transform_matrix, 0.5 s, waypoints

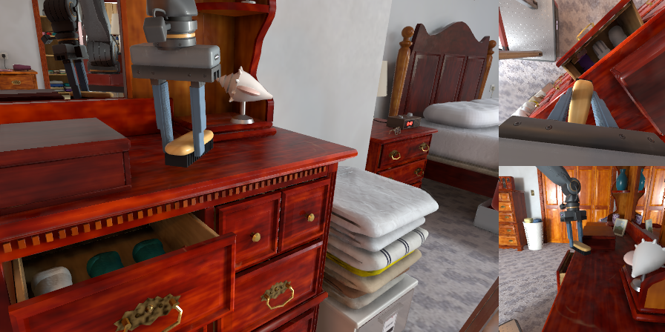R 574 -212 902, -1 -15 -99, 100 -7 0, 45. Camera 389 322 1055, 12 -94 -32, -99 -14 4
matrix: 0.066 0.998 -0.009 0.574 0.987 -0.067 -0.145 -0.212 -0.146 0.001 -0.989 0.902; gripper: 0.045

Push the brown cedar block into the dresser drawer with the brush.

matrix: 0.066 0.998 -0.011 0.617 0.986 -0.067 -0.153 -0.256 -0.153 0.000 -0.988 0.891; gripper: 0.030
